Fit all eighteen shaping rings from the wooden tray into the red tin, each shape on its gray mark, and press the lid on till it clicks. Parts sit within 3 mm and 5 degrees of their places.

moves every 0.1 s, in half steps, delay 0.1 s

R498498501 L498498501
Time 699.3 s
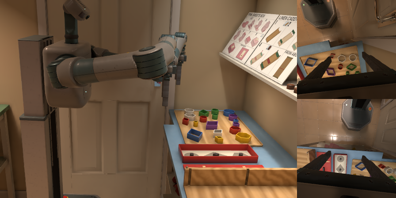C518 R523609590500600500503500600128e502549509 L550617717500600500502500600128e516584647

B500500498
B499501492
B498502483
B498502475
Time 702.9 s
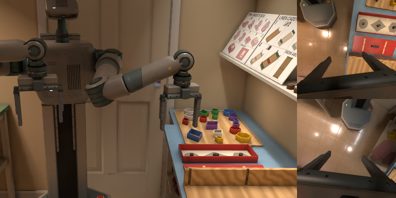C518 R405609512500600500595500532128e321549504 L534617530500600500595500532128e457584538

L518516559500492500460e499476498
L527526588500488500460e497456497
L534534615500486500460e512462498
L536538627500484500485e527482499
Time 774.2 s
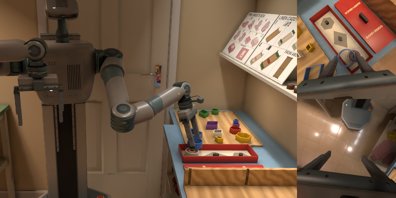C518 R406609512500600500595500532128e322549504 L562660586530594485453501412071e475613547

L487500481
hold
hold
hold
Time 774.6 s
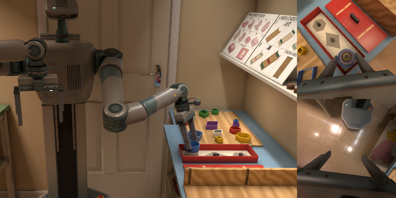C518 R406609512500600500595500532128e322549504 L558660580529594483450500414071e470613546

hold
L501498502
L501498504
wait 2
L501498502
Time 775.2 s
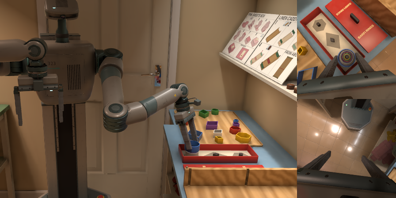C518 R406609512500600500595500532128e322549504 L558660580529594483450500414071e470613546

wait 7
L501504502
L503510501
L503518501
L503526501
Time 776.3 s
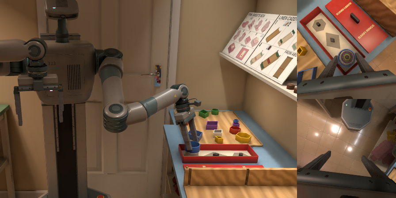C518 R406609512500600500595500532128e322549504 L559661580529594483450500414071e470613546

L501534502
L499540503
L499536503
L499528503e491510503
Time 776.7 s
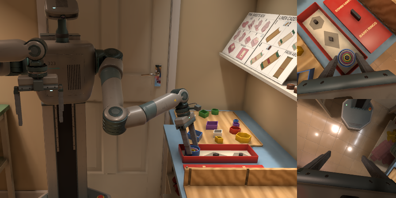C518 R406609512500600500595500532128e322549504 L559667580529594483450500414071e469617547

hold
hold
hold
hold
L501500502500500500500
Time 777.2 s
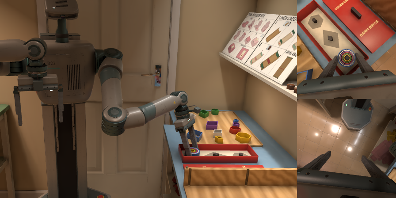C518 R406609512500600500595500532128e322549504 L559669580530594483450500414071e468618548

hold
hold
hold
L501498502
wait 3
L499498503500500500510
L499498503500500500507
hold
hold
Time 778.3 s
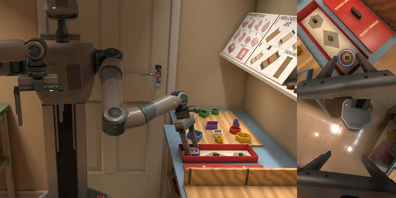C518 R406609512500600500595500532128e322549504 L559669580530594483450500414078e468618548

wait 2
L498492501
L498482501
L498464501
L504452505499500503500
